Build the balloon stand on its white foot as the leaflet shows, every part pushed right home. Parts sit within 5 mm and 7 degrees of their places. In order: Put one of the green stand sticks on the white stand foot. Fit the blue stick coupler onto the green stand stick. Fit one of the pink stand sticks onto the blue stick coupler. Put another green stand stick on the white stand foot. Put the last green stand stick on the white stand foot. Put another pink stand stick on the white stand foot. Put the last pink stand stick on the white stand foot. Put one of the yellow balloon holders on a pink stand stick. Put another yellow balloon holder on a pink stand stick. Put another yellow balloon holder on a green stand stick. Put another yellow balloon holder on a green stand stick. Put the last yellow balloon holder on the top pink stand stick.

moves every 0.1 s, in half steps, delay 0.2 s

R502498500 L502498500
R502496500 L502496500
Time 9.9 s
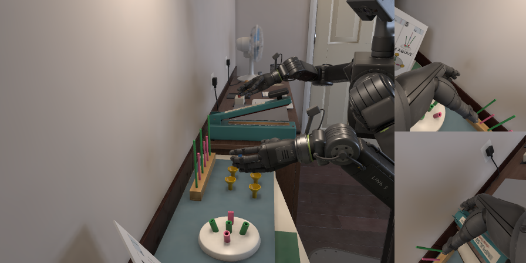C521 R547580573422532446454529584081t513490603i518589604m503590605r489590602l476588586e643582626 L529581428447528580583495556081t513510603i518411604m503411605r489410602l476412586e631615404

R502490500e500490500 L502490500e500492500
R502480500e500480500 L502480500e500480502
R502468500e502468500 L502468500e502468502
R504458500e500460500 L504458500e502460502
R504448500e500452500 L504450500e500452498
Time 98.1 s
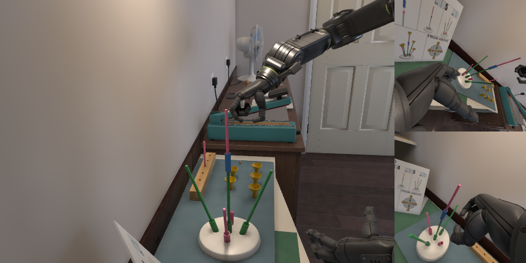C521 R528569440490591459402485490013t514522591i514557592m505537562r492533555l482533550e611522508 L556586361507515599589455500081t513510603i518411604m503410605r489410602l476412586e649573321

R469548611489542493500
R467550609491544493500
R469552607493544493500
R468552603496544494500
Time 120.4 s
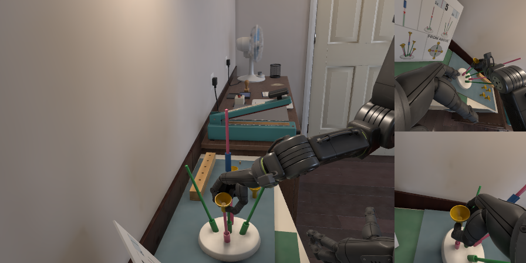C521 R510605402462592489428478566004t515526590i516547591m506537555r492535549l482534544e607571433 L556586360507515599589455500081t513510603i518411604m503410605r489410602l476412586e649572321

R503514516492502501500
R503510510
R502504506
hold
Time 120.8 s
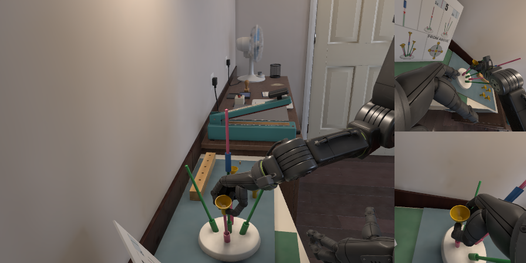C521 R510608404462592486429481568004t515526590i516547591m506537555r492535549l482534544e608571434 L556586360507515599589455500081t513510603i518411604m503410605r489410602l476412586e649572321

hold
Ri500497499
Rt500501500i500499500
Rt500499500i500501500
Rt500498500
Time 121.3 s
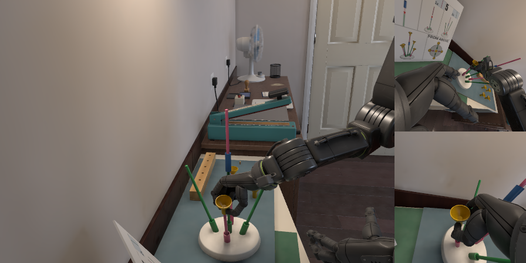C521 R510608404462591486429481568004t515526590i515548592m506537555r492535549l482534544e609571435 L556586360507515599589455500081t513510603i518411604m503410605r489410602l476412586e649572321

Rt500498500i500502500
Rt500497500i500503500
Rt499495500i499507500m500500501r500500501l500500501
Rt498491500i498512500m500500504r500499504l500499503
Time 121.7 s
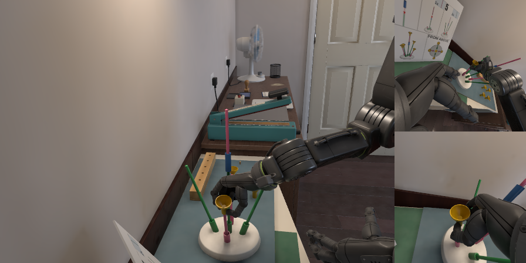C521 R510608404462591486429481568007t515524590i516549592m506537555r492535549l482534544e609572435 L556586360507515599589455500081t513510603i518411604m503410605r489410602l476412586e649573321

Rt499494500m500500505
Rt499498500m500500505r500500503l500500503
R502496502m500500504r500500503l500500502
R513484509r500500502
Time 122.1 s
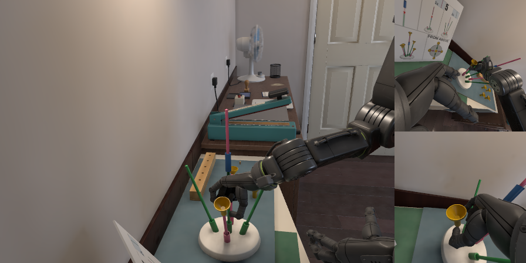C521 R510608404462591486429481568020t514516590i514561592m506537559r492534552l482533547e609572435 L556586360507515599589455500081t513510603i518411604m503410605r489410602l476412586e649572321

R525468516r500500502l500500501
R536452517498498502500l500500501e528506528
R541442515495496506500r500500501e535506533
R547434508491492513500l501499501
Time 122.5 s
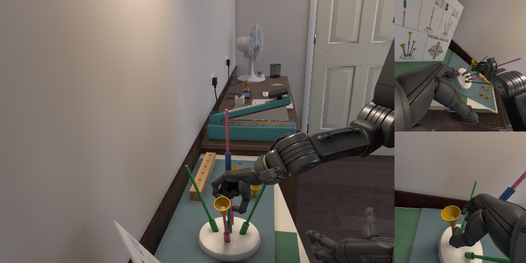C521 R513605406462591486429481568019t514517590i514562592m506537562r492534555l482533549e611572436 L556586360507515599589455500081t513510603i518411604m503410605r489410602l476412586e649572321

R550428504488490519500
R559422513482486524500
R567420529478484526500
R571432556476484526500e587480601
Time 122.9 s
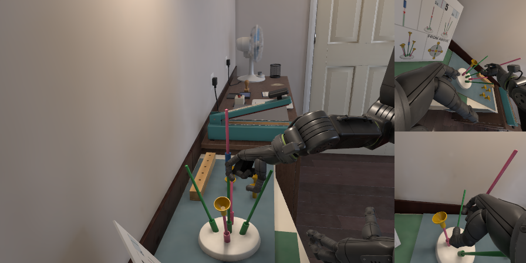C521 R521592407455587478427479565019t514517590i514562592m506537562r492534555l482533550e619573443 L556586360507515599589455500081t513510603i518411604m503410605r489410602l476412586e649572321

R569450579478486524500e590466617
R562472597480488520500e588450621
R553490606483490513500e584438616
R543508611485492509500e577432602
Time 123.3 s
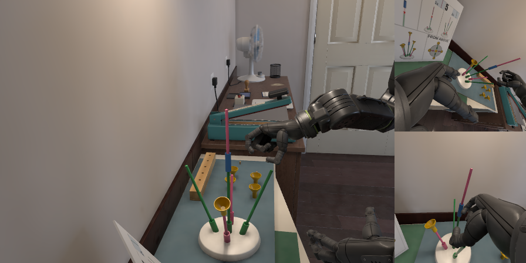C521 R533581417446575463425476561019t514517590i514562592m506537562r492534555l482532550e634570459 L556586360507515599589455500081t513510603i518411604m503410605r489410602l476412586e649572321

R537522611488496505500e569432583
R531534610490498503500e559436563
R529544608494500500500e548444548
R525552606496502496500e537454535
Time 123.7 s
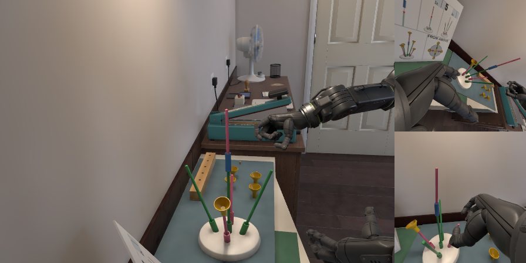C521 R541583437444569453423478560019t514517590i514562592m506537562r492534555l482532550e648559478 L556586361507515599589455500081t513510603i518411604m503410605r489410602l476412586e649572321

R521556605496504494500e526464526
R516562601495504492500e516474521
R516568599497504492500e505482516
R514572595499506490500e495488514
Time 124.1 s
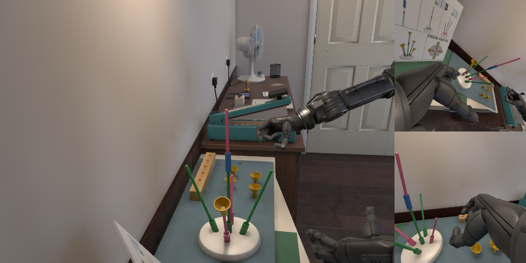C521 R545592456445568451423482561019t514517590i514562592m506537562r492534555l482532550e655549486 L556586361507515599589455500081t513510603i518411604m503410605r489410602l476412586e649572321

R512576591501508488500
R509580586501510486500
R509584580503510484500
R508588574503510484500
